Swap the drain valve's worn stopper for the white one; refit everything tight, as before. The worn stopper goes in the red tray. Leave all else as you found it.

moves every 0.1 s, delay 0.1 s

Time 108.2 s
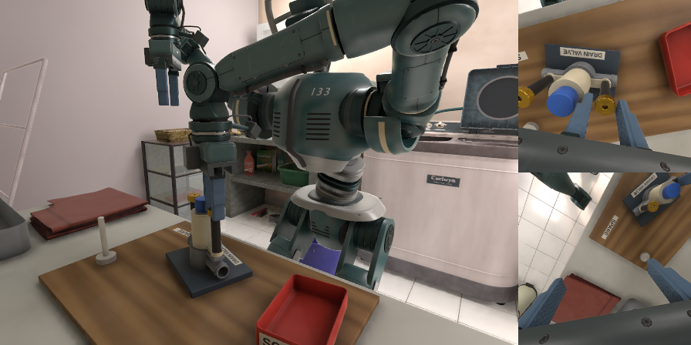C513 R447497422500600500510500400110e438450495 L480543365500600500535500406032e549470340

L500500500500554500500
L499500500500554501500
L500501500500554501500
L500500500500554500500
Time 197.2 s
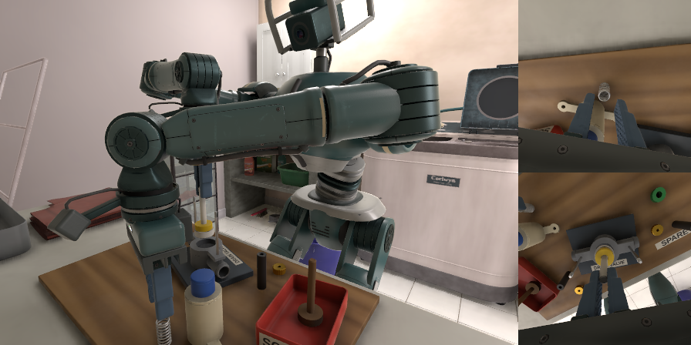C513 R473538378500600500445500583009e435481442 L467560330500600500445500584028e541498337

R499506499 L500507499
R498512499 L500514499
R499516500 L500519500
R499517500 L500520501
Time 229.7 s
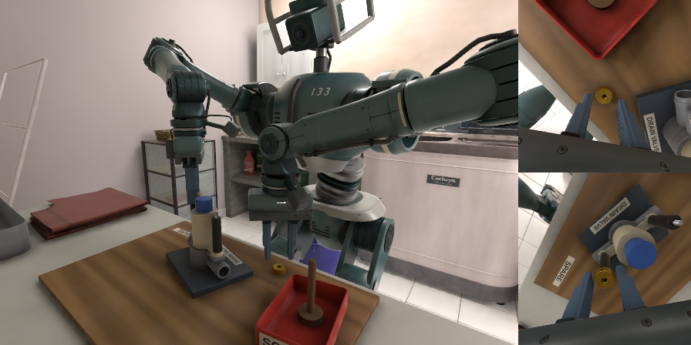C513 R465544388500600500524500403031e435466452 L509566370500600500400500495032e568491329

R500501500500446500500
R500500500499446500500
R500500500499446501500
R500500500500446501500e497507500
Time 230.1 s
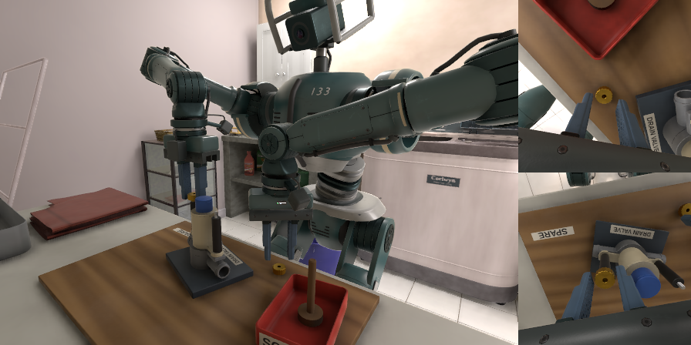C513 R465544388500600500587500452031e432471452 L509566370500600500400500495032e568491329

R501500500500446500500
R501500500500446500500
R500500500500447500500
R500500500500447500500e497507500
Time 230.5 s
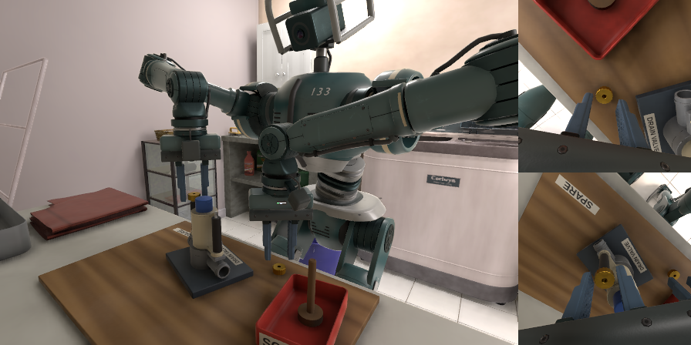C513 R465544388500600500595500532031e430475452 L509566370500600500400500495032e568491329

R500500500500446501500
R500500500500446501500
R500500500500446500500
R500500500500446500500e498507500
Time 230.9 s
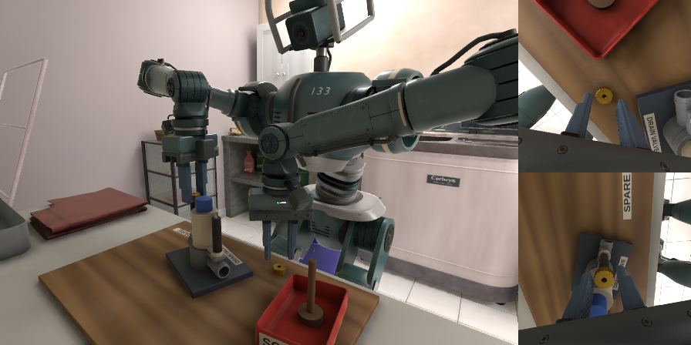C513 R465544388500600500541500591031e429479452 L509566370500600500400500495032e568491329

R500500500500446500500
R501499500500446500500
R500500500500446500500
R500500500500446501500e500504498
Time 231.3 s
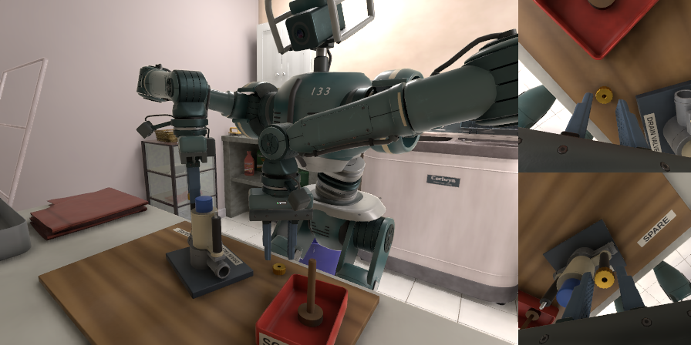C513 R465544388500600500451500587031e428484452 L509566370500600500400500495032e568491329

R500500500500446501500
R501499499500446500500
R500500500500450500500
R500501500500469500500
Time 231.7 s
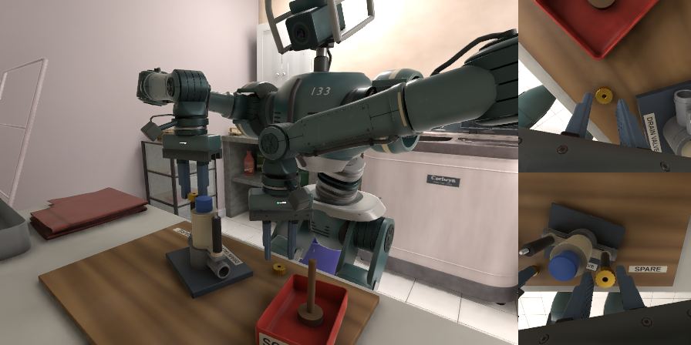C513 R466543388500600500406500533031e427485452 L509566370500600500400500495032e568491329

R500500500500489500500
hold
R500500500500500500469
hold
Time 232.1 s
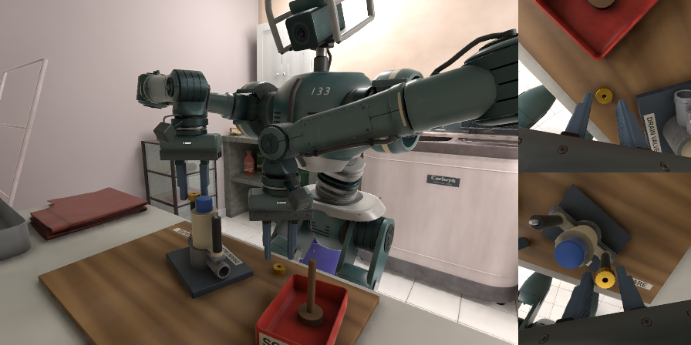C513 R465544388500600500400500506031e427487452 L509566370500600500400500495032e568491329

hold
hold
R501500500500504500500
R501500500500523500500e501493501
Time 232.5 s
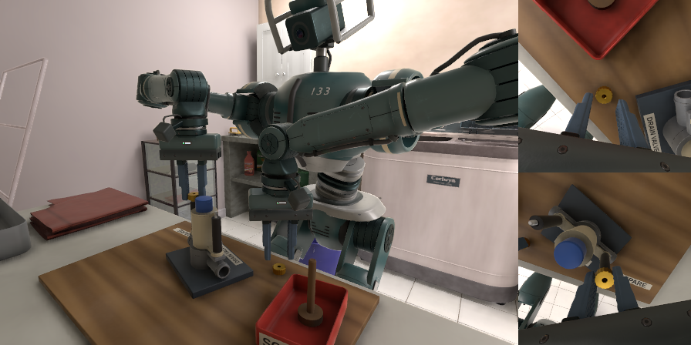C513 R465544388500600500400500507023e427487452 L509566370500600500400500495032e568491329

R501500500500543500500
R501500500500552499500
R501500500500554499500
R501500500500554499500
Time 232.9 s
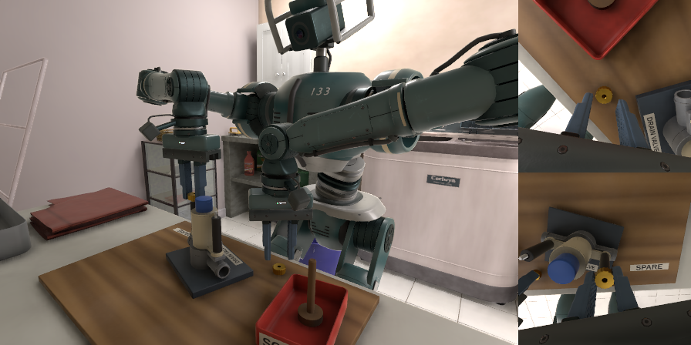C513 R465544388500600500424500566023e428484452 L509566370500600500400500495032e568491329

R501500500500554499500e501492502
R501500500500554499500
R501500500500554499500
R501500500500554499500
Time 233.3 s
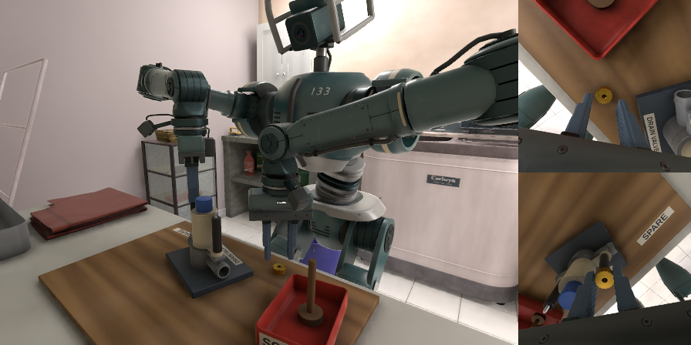C513 R465544388499600500497500600023e429480452 L509566370500600500400500495032e568491329

R501500500499554499500e502491502
R501500500499554499500
R501500500499554499500
R501500499499554499500
